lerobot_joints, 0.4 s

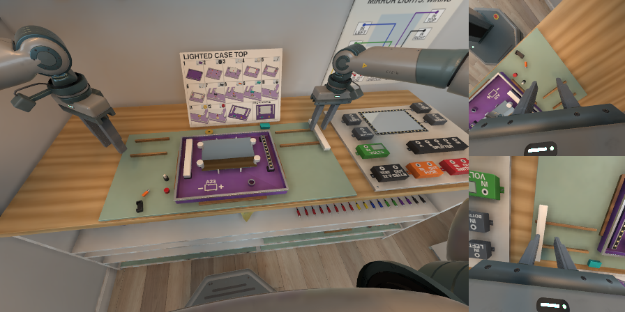R joints 100 56 -111 89 -83 77 -146, 636 -431 75, 0 1 -100, 5 100 1, 38. L joints 99 53 -92 113 97 -93 26, 552 283 172, 0 0 -100, 56 83 0, 50. Torso joints 655. Base. Camera 131 -12 575, 63 -10 -77, -15 -99 0
{"right_j1.pos": 100.4, "right_j2.pos": 55.7, "right_j3.pos": -111.5, "right_j4.pos": 88.8, "right_j5.pos": -83.3, "right_j6.pos": 77.0, "right_j7.pos": -146.0, "right_grip.pos": 29, "left_j1.pos": 98.8, "left_j2.pos": 52.5, "left_j3.pos": -91.8, "left_j4.pos": 112.8, "left_j5.pos": 96.8, "left_j6.pos": -92.6, "left_j7.pos": 26.5, "left_grip.pos": 39, "t1.pos": 654.8, "forward.pos": 0.0, "left.pos": 0.0, "turn_left.pos": 0.0}

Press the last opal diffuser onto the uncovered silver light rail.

{"right_j1.pos": 96.7, "right_j2.pos": 56.2, "right_j3.pos": -112.2, "right_j4.pos": 85.9, "right_j5.pos": -84.9, "right_j6.pos": 73.6, "right_j7.pos": -149.0, "right_grip.pos": 29, "left_j1.pos": 98.9, "left_j2.pos": 52.5, "left_j3.pos": -91.8, "left_j4.pos": 112.8, "left_j5.pos": 96.8, "left_j6.pos": -92.6, "left_j7.pos": 26.5, "left_grip.pos": 39, "t1.pos": 654.8, "forward.pos": -0.1, "left.pos": -0.1, "turn_left.pos": 0.0}
